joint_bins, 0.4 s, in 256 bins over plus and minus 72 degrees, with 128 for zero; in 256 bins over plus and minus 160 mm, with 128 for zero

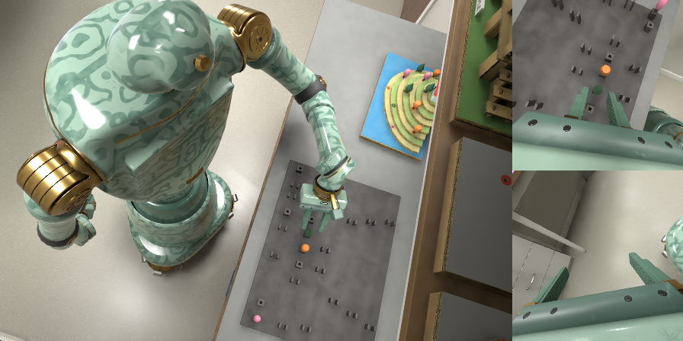R joints -2 21 -98 29 -83 51 26, -215 -260 529, -81 25 -53, 53 71 -47, 110. L joints 33 32 -33 117 83 -107 26, 460 129 916, 29 -39 -87, -82 -57 -1, 34. Torso joints 342. Base. Camera 425 -224 1945, -16 32 -93, 73 68 11

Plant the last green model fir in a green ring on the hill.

128 128 128 128 128 128 128 255 126 125 126 122 122 133 123 66 128 128 128 128
